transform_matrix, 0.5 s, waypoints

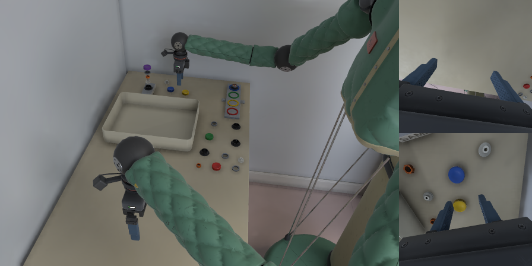R 774 -610 864, -1 1 -100, 0 -100 -1, 52. L 717 368 1075, 0 0 -100, 0 -100 0, 110. Base. Camera 543 867 1803, 6 -75 -65, -99 -12 4
right matrix: 1.000 0.003 -0.005 0.774 0.003 -1.000 0.006 -0.610 -0.005 -0.006 -1.000 0.864; gripper: 0.052
left matrix: 1.000 0.000 -0.003 0.717 0.000 -1.000 0.000 0.368 -0.003 0.000 -1.000 1.075; gripper: 0.110
base: 0.000 0.000 0.000

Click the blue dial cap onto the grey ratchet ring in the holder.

right matrix: 1.000 0.002 -0.002 0.822 0.002 -1.000 0.000 -0.600 -0.002 0.000 -1.000 0.846
left matrix: 1.000 0.000 -0.001 0.716 0.000 -1.000 -0.001 0.368 -0.001 0.001 -1.000 1.075
base: 0.000 0.000 -0.001
